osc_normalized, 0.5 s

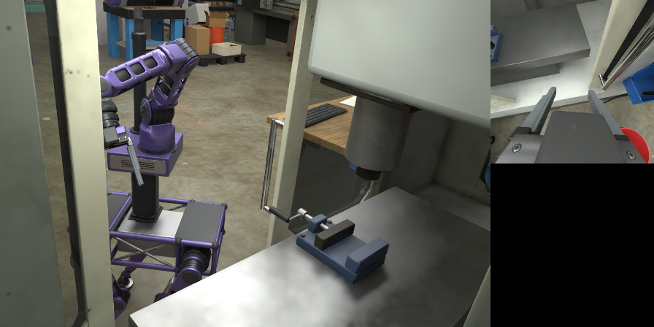R 113 -658 1109, 43 -49 -76, -84 -51 -15, 64. Camera 416 -1505 1608, -2 90 -43, 99 7 9

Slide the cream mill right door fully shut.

[-0.176, -0.099, 0.080, -0.129, 0.148, -0.036, -0.59]
